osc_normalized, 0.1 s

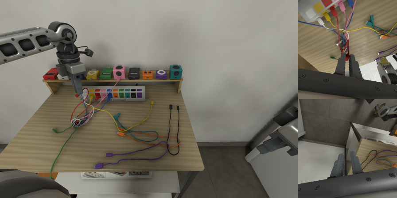R 392 -167 194, 11 14 -98, -78 63 0, 19. L 372 467 178, -15 0 -99, -28 -96 5, 11. Base. Head 25 42. Camera 116 35 505, 67 31 -67, 42 -91 0

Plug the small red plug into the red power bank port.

[0.000, 0.000, 0.000, 0.000, 0.000, 0.000, 0.66, 0.019, -0.022, 0.001, -0.079, 0.004, 0.267, 1.00, 0.000, 0.000, 0.000, 0.000, 0.000]
